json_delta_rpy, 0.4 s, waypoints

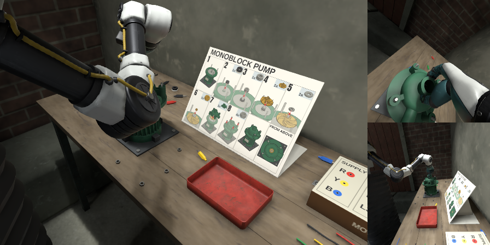R 507 -366 220, 1 0 -100, 79 62 1, 39, tips 16 17 124, 24 71 125, 6 71 125, -10 41 57, -21 40 52. Base. Camera -301 -446 592, 82 -7 -57, -10 -100 -1

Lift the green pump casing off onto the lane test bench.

{"arm": {"position": {"x": 0.2, "y": 0.3, "z": 11.8}, "rotation": {"roll": -0.3, "pitch": 0.3, "yaw": 0.1}, "grip": 0.25, "thumb": {"thumb_x": 0.0, "thumb_y": 32.0, "thumb_z": -9.0}, "index": {"index_x": -2.0, "index_y": -17.7, "index_z": -4.8}, "middle": {"middle_x": -0.6, "middle_y": -17.9, "middle_z": -6.2}, "ring": {"ring_x": 0.0, "ring_y": 0.1, "ring_z": -0.4}, "little": {"little_x": -0.3, "little_y": 1.7, "little_z": -1.5}}, "base": {"forward": -0.3, "left": 0.1, "turn_left": -0.1}}
